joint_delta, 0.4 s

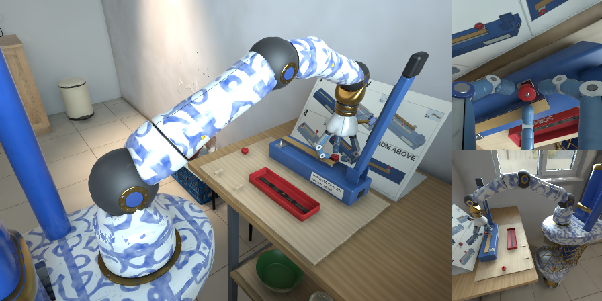R joints 6 58 10 55 -9 68 150, 674 -10 843, -1 1 -100, -84 -55 0, 37, tips 0 -27 132, 23 12 132, -22 15 133. Torso joints 478. Base. Camera -44 -425 1355, 50 68 -54, 80 -60 -1

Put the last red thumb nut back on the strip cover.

R500495500497501508499501t500500500i500501501m499500500
